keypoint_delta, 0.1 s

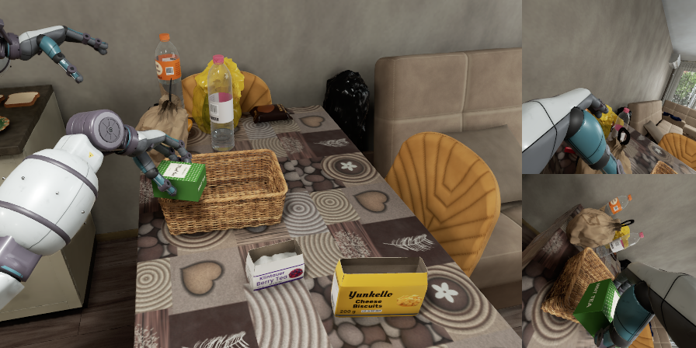R -208 555 815, 54 84 1, 12 -9 99, 76, tips 22 9 153, 30 105 154, 5 105 155. L -469 353 1075, 82 57 0, -20 29 -93, 119, tips 21 13 152, 30 -130 154, 6 -130 154. Camera 761, 0 56 83, 100 0 0

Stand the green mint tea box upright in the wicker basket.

R520508539511499535484500506t500509500i500496500m500496500 L500500500499500500500500500
